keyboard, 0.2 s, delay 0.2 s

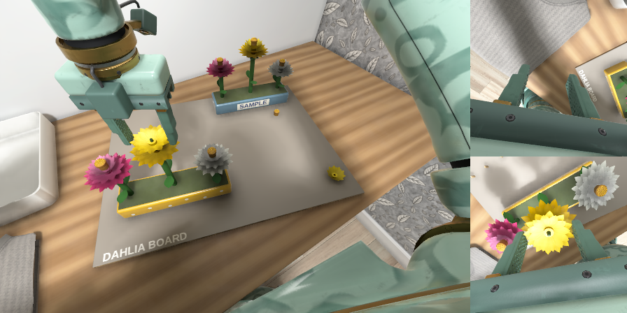R -138 235 211, 0 100 0, 100 0 0, 63. L -399 194 -19, 0 100 0, 47 0 88, 52. Base. Head -24 54. Camera 1225, 0 81 59, 100 0 0

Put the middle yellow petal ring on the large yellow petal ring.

R> a1 f1 x3
